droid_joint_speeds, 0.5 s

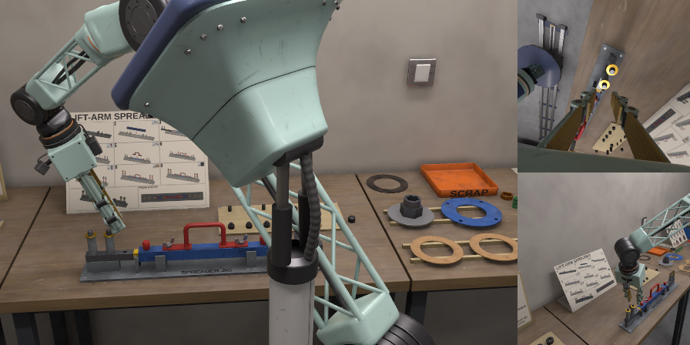R joints -20 37 87 -20 69 -49, 795 161 143, -8 -36 -93, 98 -22 0, 40. Torso joints 17. Base. Camera -490 549 869, 77 -48 -42, -53 -85 0

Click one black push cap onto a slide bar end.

[0.35, -0.10, 0.13, 0.11, -0.16, -0.15, 0.79, 0.000, 0.000, 0.000, 0.000]
